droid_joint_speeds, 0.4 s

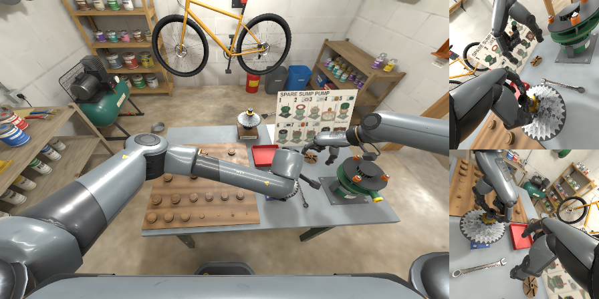R joints 59 100 -78 112 123 -36 -46, 504 -357 208, 0 -1 -100, 61 80 -1, 50, tips 16 1 124, 28 91 125, 6 44 75, -13 40 66. L joints 71 10 -89 95 30 -68 80, 449 -234 167, 0 0 -100, -85 53 0, 10, tips 18 -27 108, 25 -63 109, 6 -45 63, -14 -43 56. Torso joints 797. Base. Head 0 50. Camera 127 0 706, 64 0 -77, 0 -100 0

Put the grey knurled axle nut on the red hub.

[0.00, 0.00, 0.00, 0.00, 0.00, 0.00, 0.00, 0.48, 0.000, 0.000, 0.000, 0.000, 0.000, 0.000, 0.000, 0.000, 0.000, 0.000, 0.000, 0.000, 0.05, 0.14, -0.02, 0.04, 0.17, 0.44, -0.55, 1.00, 0.000, 0.000, 0.000, 0.000, 0.000, 0.000, 0.000, 0.000, 0.000, 0.000, 0.000, 0.000, 0.000, 0.000, 0.000, 0.000, 0.00, 0.00]
